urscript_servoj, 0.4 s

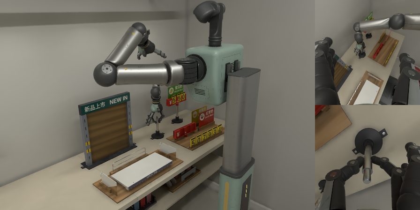R joints 63 17 -73 44 -78 -24 54, 617 -191 129, -3 -1 -100, 55 83 -3, 10, tips 0 -15 144, 23 78 145, 0 13 145, -23 79 145. L joints 89 64 -40 140 -64 18 -153, 416 74 681, 37 -77 -52, -92 -40 -6, 126, tips 0 76 145, 23 -74 147, 0 -74 147, -23 -74 147. Torso joints 941. Base. Camera -582 1177 898, 62 -71 -33, -76 -65 -2
servoj([1.0948, 0.3010, -1.2656, 0.7717, -1.3627, -0.4181, 0.9505]) # right
rq_move(234) # right
set_thumb([0.000, -0.015, 0.144]) # right
set_index([0.023, 0.078, 0.145]) # right
set_middle([0.000, 0.013, 0.145]) # right
set_ring([-0.023, 0.079, 0.145]) # right
servoj([1.5471, 1.1098, -0.6913, 2.4446, -1.1092, 0.3062, -2.6743]) # left
rq_move(0) # left
set_thumb([0.000, 0.076, 0.145]) # left
set_index([0.023, -0.074, 0.147]) # left
set_middle([0.000, -0.074, 0.147]) # left
set_ring([-0.023, -0.074, 0.147]) # left
set_torso([0.941])
set_base([0.000, 0.000, 0.0000])

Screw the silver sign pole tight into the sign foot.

servoj([1.0316, 0.2864, -1.0818, 0.7375, -1.3930, -0.5698, 1.7270]) # right
rq_move(255) # right
set_thumb([0.000, 0.010, 0.131]) # right
set_middle([0.000, -0.024, 0.122]) # right
servoj([1.5508, 1.1059, -0.6914, 2.4454, -1.1118, 0.3051, -2.6702]) # left
set_base([0.000, 0.000, -0.0005])
